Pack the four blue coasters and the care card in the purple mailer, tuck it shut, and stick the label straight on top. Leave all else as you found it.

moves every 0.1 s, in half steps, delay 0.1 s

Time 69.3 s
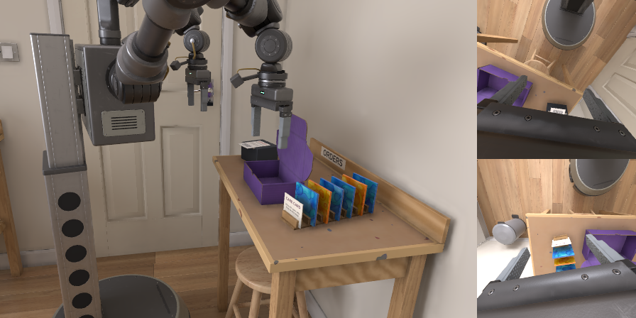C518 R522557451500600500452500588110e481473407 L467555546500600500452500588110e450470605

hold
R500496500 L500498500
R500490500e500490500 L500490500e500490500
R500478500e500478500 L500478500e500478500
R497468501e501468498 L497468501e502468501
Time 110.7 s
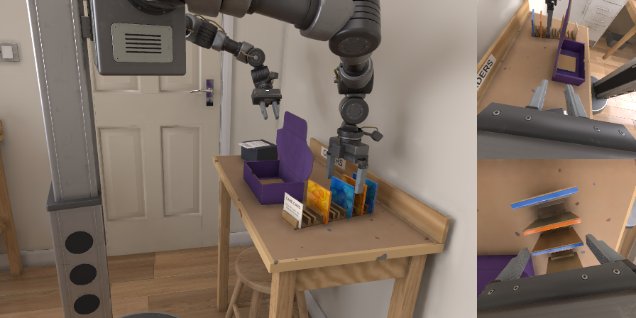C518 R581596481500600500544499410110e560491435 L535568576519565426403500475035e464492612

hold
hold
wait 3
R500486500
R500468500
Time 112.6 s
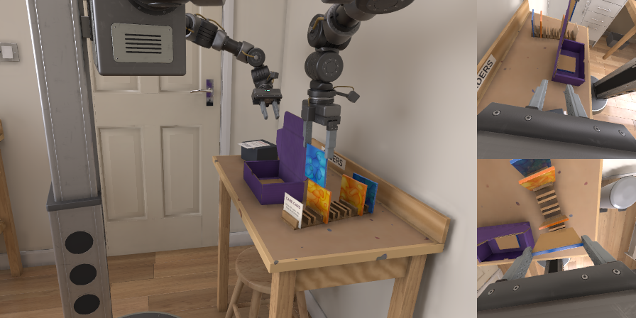C518 R554568469506600502535499406095e565472416 L535567575519565426403500475035e464492612

R443506590509502471500e474482647 Le500498500
R447506592509502471500e455478666
R453512588508504472500e439490662
R459512594510506473500e429506650
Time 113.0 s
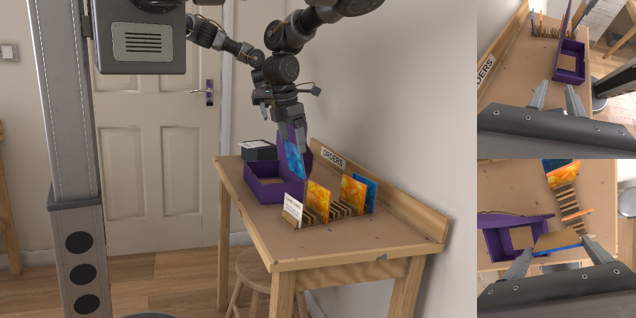C518 R542570486526596507533498406095e559470444 L534568576519565426403500475035e464492612

R466522593510506476500e428526627
R474528592509506478500
R479530586508506481500
R483526579507506483500
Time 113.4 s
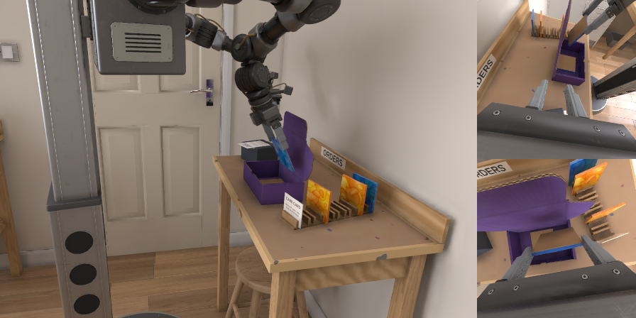C518 R534574506544589512528499404095e543474473 L534568576519565426403500475035e464492612

R487520559505504487500
R493512535502504492500
R497506514502502496500
hold
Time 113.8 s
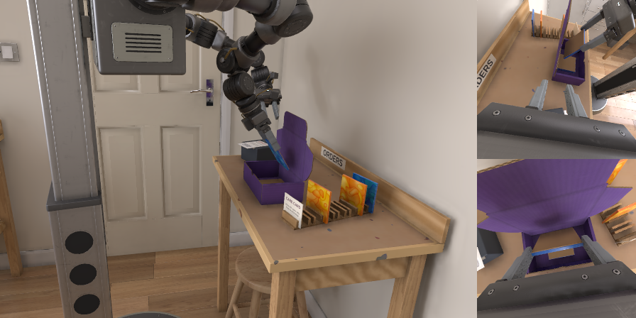C518 R531579519553584513525499403095e532481484 L534568576519565426403500475035e464492612

hold
hold
R504512502
R508530502
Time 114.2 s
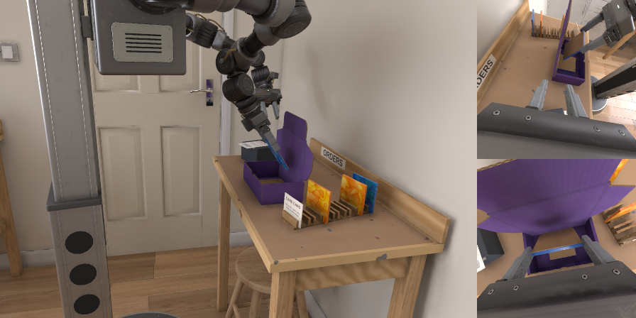C518 R532579520553584513525500403095e532482484 L535568576519565426403500475035e464492612

R514552503
R514566503e509566480
R504564500500498504500e514574469
R491554495500498509500e511560472
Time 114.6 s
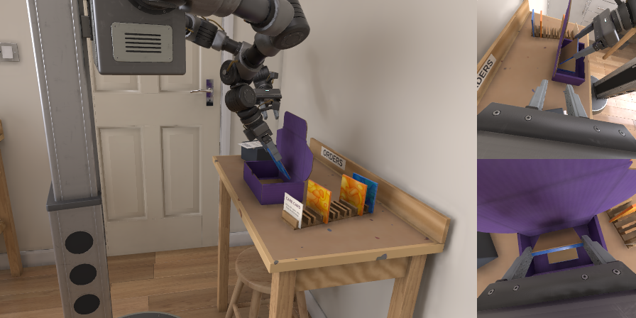C518 R534589521553584513525499403095e532491482 L534568576519565426403500475035e464492612

R479540493497500514500e509538478
R472530492495500518500
R472528492494500520500
R474530493495500522500e512524477
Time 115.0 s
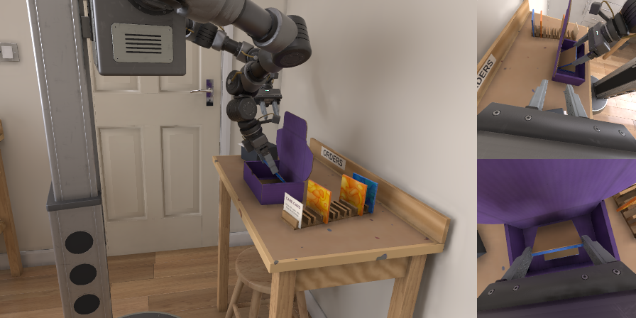C518 R530598520545588512525500403095e534500478 L534568576519565426403500475035e464492612

R480532494495500522500e511536472
R483534493494500520500e509530475
R485536494494500520500e503526481
R486536497496500520500e500524487
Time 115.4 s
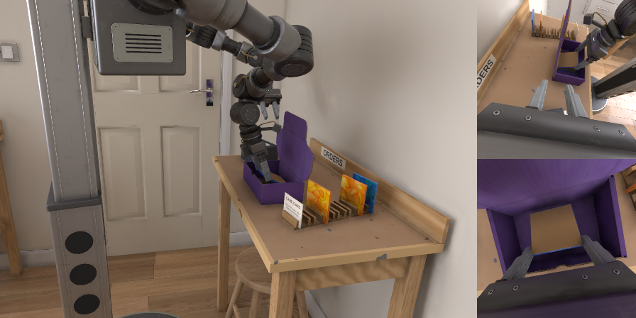C518 R526605518532595508525500403095e536506473 L535568576519565426403500475035e464492612

R490530497496500516500
R495524497498500512511
R498512499498500508500
hold
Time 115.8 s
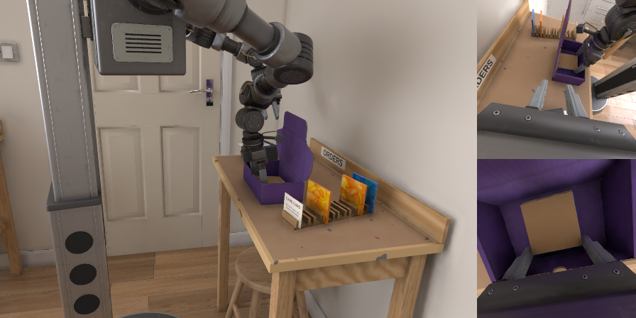C518 R524612518520598505525500403096e536510470 L535568576519565426403500475035e464492612

hold
hold
hold
R501486498
R503466499500500500503
